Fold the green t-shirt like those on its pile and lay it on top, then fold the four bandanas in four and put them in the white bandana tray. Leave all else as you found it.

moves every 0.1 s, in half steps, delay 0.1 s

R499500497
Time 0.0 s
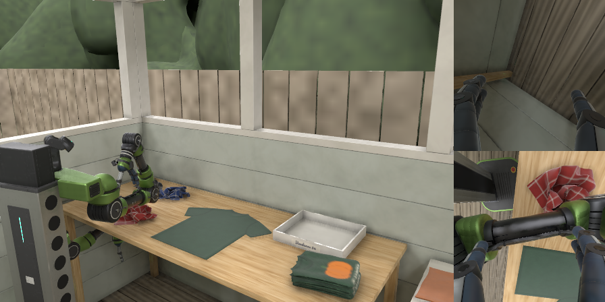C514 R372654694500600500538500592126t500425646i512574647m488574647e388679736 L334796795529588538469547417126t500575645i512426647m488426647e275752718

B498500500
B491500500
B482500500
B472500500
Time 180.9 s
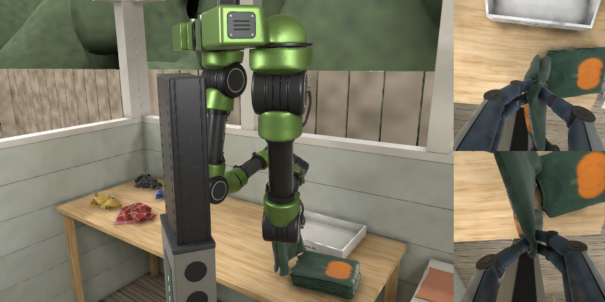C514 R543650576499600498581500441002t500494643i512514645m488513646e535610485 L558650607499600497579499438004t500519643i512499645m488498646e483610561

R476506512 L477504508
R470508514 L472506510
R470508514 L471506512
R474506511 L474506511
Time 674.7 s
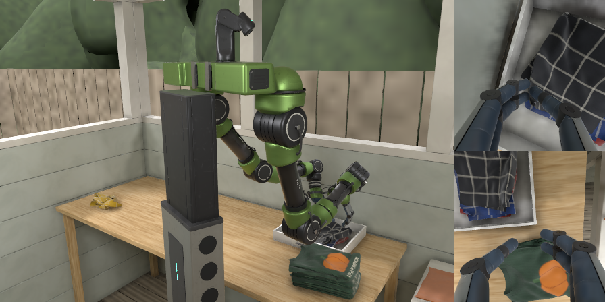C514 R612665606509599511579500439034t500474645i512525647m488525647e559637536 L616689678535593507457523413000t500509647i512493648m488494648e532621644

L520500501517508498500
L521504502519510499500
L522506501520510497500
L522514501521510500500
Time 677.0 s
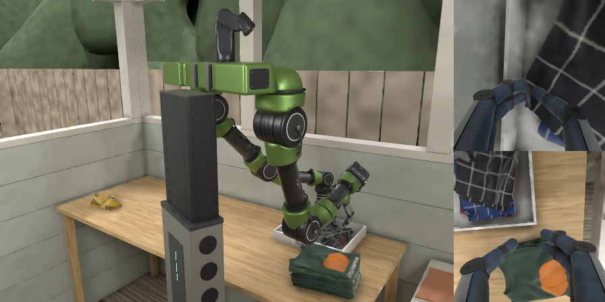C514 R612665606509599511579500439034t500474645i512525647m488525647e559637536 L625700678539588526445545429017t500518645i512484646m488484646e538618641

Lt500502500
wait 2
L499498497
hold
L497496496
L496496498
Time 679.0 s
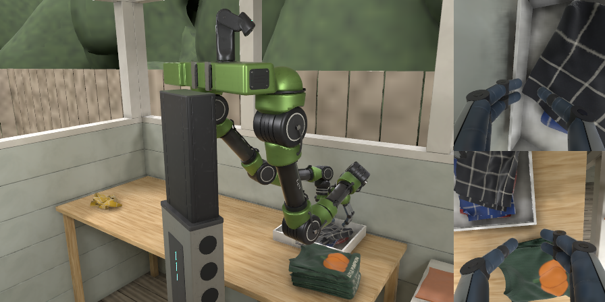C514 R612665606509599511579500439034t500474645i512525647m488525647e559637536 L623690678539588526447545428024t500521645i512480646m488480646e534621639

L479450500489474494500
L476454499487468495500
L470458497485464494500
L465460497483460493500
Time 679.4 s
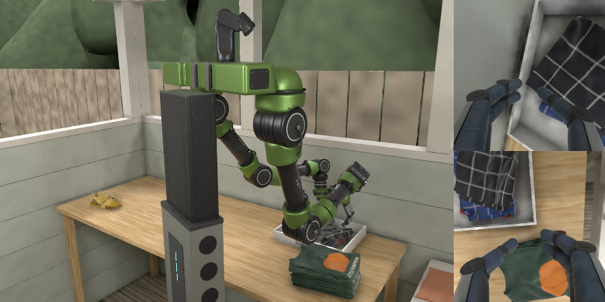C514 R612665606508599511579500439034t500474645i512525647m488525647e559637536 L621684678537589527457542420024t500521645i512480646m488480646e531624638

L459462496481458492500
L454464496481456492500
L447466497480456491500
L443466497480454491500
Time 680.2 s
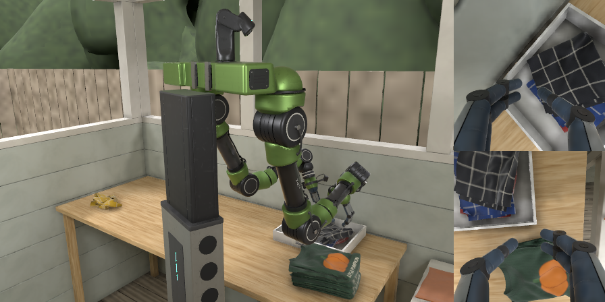C514 R612665606508599511579500439034t500474645i512525647m488525647e559637536 L605672677533591525503525403024t500521645i512480646m488480646e516632635

L417466511483460489500
L411468514483462489500
L408470515485466490500
L409472518487468491500
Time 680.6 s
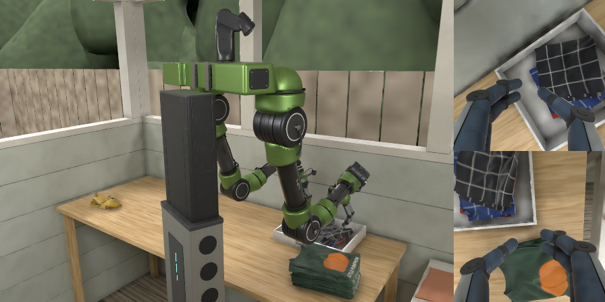C514 R612665606508599511579500439034t500474645i512525647m488525647e559637536 L593667679533591523525515404024t500521645i512480646m488480646e506636632

L409474518487470491500
L413476519489472492500
L418478518488474493500
L440486511491482495500
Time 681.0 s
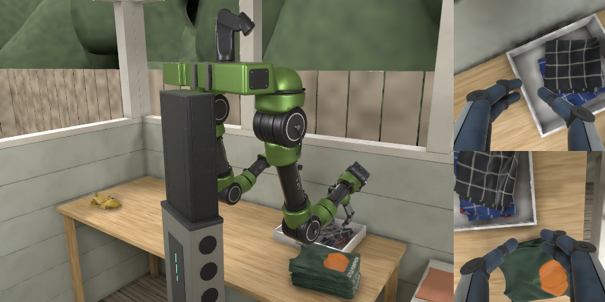C514 R612665606508599511579500439034t500474645i512525647m488525647e559637536 L578662682535591522542506410024t500521645i512480646m488480646e495639627

L465492506
hold
hold
hold
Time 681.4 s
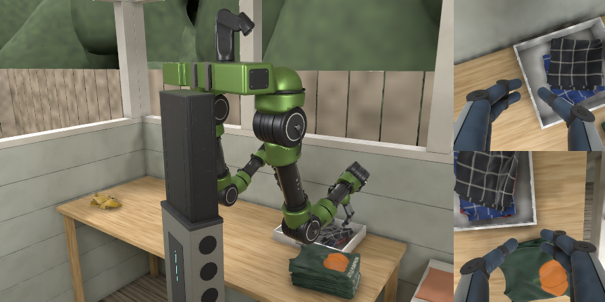C514 R612665606509599511579500439034t500474645i512525647m488525647e559637536 L574661683535591521546503411024t500521645i512480646m488480646e493640626

B500501500
B498505502
B494513506
L496500500 B489523511
B485534515
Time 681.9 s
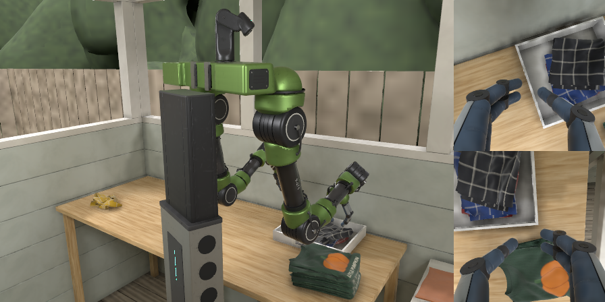C514 R610665608508599511580500439034t500474645i512525647m488525647e557637538 L571661685534591522547504412024t500521645i512480646m488480646e490640627

B481542519
B477549522
B474555525
B472560527
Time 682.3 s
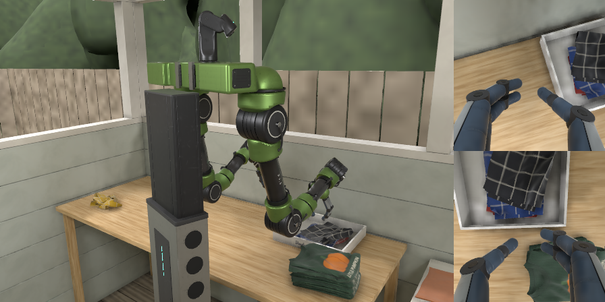C514 R592665625508599511583500444034t500474645i512525647m488525647e543637552 L549661699533591524552503414024t500521645i512480646m488480646e472640637

B471563528
B470564529
B469564529
B470562529
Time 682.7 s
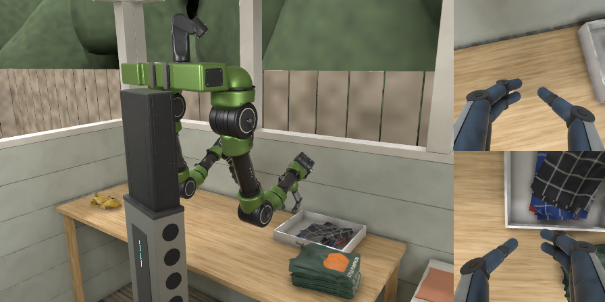C514 R563665648507599512587500450034t500474645i512525647m488525647e520637572 L514661719531591526558503419024t500521645i512480646m488480646e442640651

B472559527
B475554524
B478547521
B482540518
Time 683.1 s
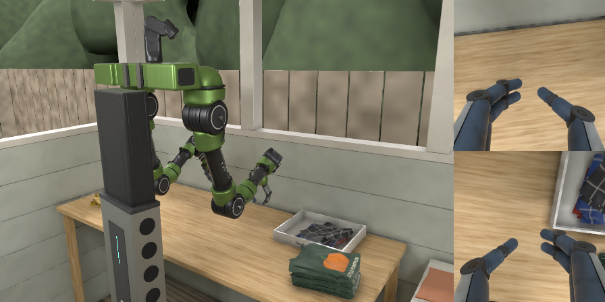C514 R532665669506599512590500457034t500474645i512525647m488525647e496637589 L478661736529591528564503424024t500521645i512480646m488480646e412640662

B486531515
B490522510
B494512506
B498506502
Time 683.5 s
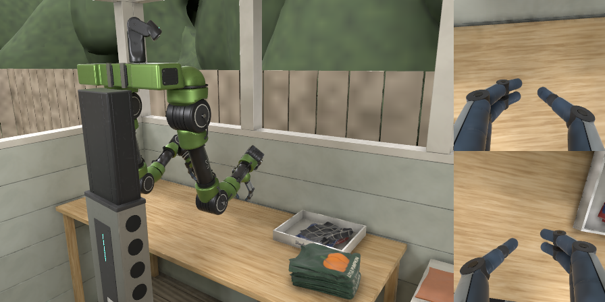C514 R514665679506599513592499461034t500474645i512525647m488525647e482637598 L457661744528591530568503426024t500521645i512480646m488480646e395640667

B499508503
B499516506
B498527510
B497536513
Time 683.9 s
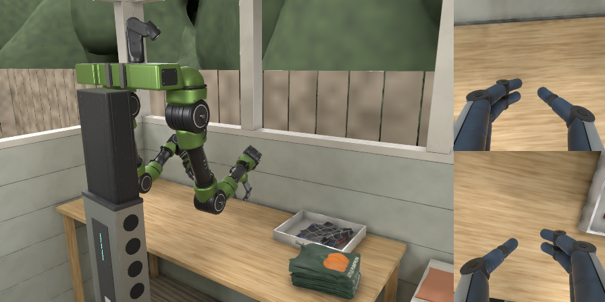C514 R510665683505599513593500463034t500474645i512525647m488525647e476637603 L452661747527591530569504427024t500521645i512480646m488480646e388640671

B495544516
B494549518
B494555520
B494560522
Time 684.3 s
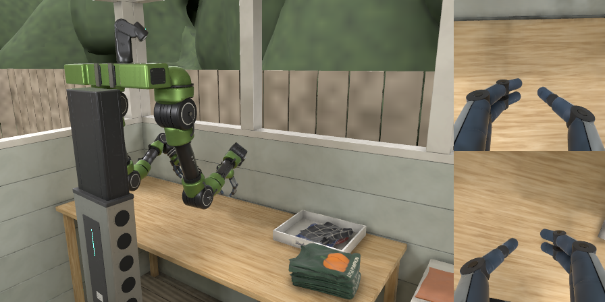C514 R494665698505599513594500466034t500474645i512525647m488525647e465637615 L433661759526591531572503430024t500521645i512480646m488480646e374640679

B493564524
B492567526
B492568526
B493568525
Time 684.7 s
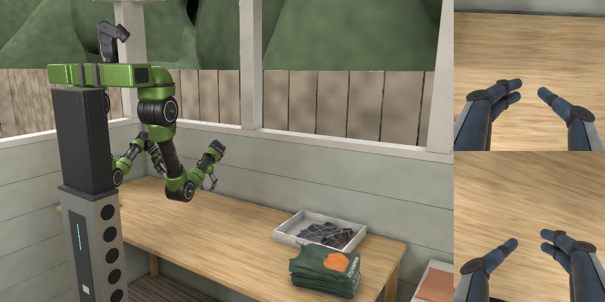C514 R462665722504599513597500474034t500474645i512525647m488525647e437637639 L397661778523591533577503436024t500521645i512480646m488480646e341640696

B493567525
B493564524
B493560523
B494555521
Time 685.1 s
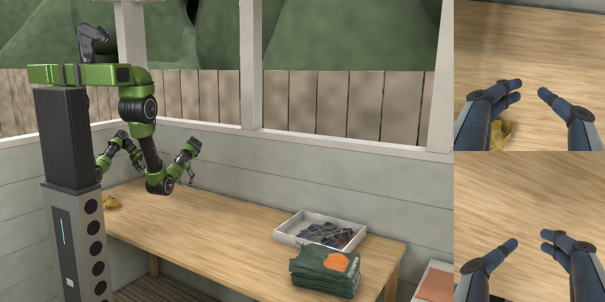C514 R435665740503599513598500480034t500474645i512525647m488525647e418637654 L367661792522591534581503441024t500521645i512480646m488480646e319640705

B495549519
B496542515
B496534512
B497526509
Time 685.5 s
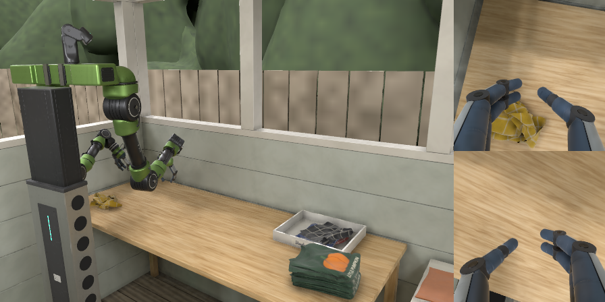C514 R410665754502599514599500485034t500474645i512525647m488525647e399637667 L339661802520591536584503445024t500521645i512480646m488480646e297640713

B498517507
hold
hold
hold
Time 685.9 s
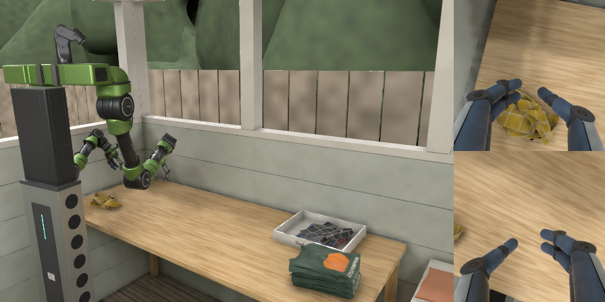C514 R401665759502599514599500487034t500474645i512525647m488525647e391637672 L329661806519591536585503447024t500521645i512480646m488480646e289640715

hold
hold
hold
R478502502501506503500t500505500i500495500m500495500
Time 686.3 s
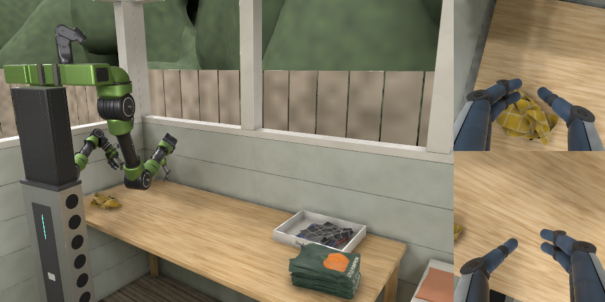C514 R402665758502599514599500487034t500474645i512525647m488525647e392637671 L330661805519591536585503447024t500521645i512480646m488480646e289640715

R463504505500510504500
R446508508501516507500t500502500i500499500m500499500
R436510509501518507500t500504499i500496499m500497499
R430514508501520507500t500501500i500499500m500499500
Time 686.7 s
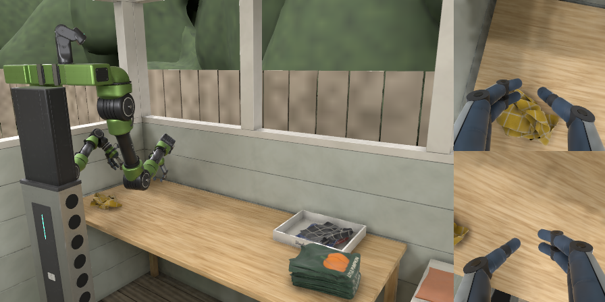C514 R397666759500599514598502482027t500477645i512522647m488521647e390638670 L330661805519591536585503447024t500521645i512480646m488480646e289640715

R427516509501520507500t500503499i500496499m500497499
R425518510502522510500t500506499i500495499m500495499
R420522510502524510500t500500501i500500501m500500501
R416526510501526512500t500498501i500502501m500501501
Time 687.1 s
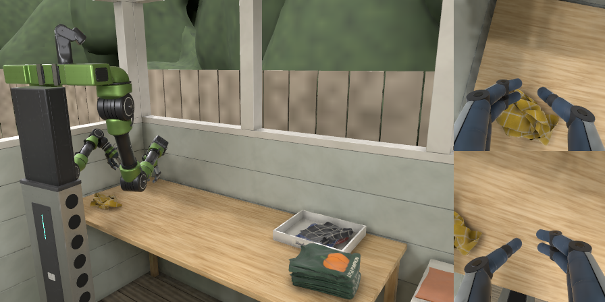C514 R387668761498599514596505473020t500481645i512518646m488519646e387638668 L330661805519591536585503447024t500521645i512480646m488480646e289640715

R414530509501528512500
R411534510502530513500i500501500
R409540509502530513500
R407542509502530513500
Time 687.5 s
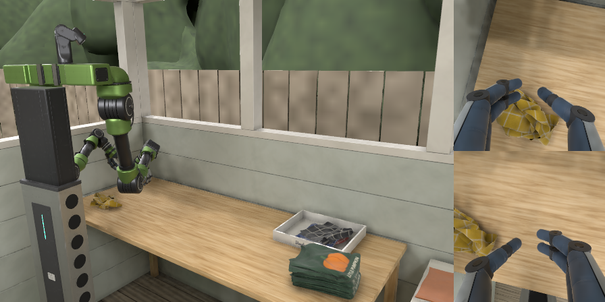C514 R374672762495599514590511459023t500479646i512520647m488519647e384639664 L330661805519591536585503447024t500521645i512480646m488480646e289640715

R408546508502530513500
R408546508501532512500
R410548507499532511500
R410552507496530507500
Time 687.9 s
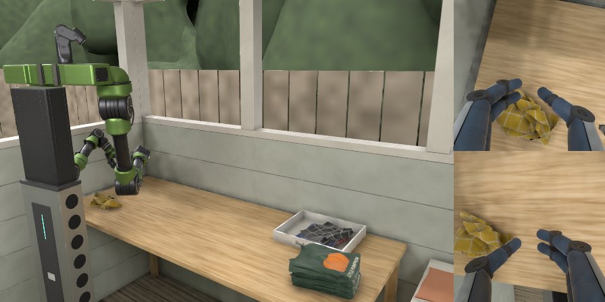C514 R360678764491598516582517445023t500479646i512520647m488519647e382640660 L330661805519591536585503447024t500521645i512480646m488480646e289640715

R411558505494528506500
R418560504494528503500
R428562503494526503500
R444562502495524502500
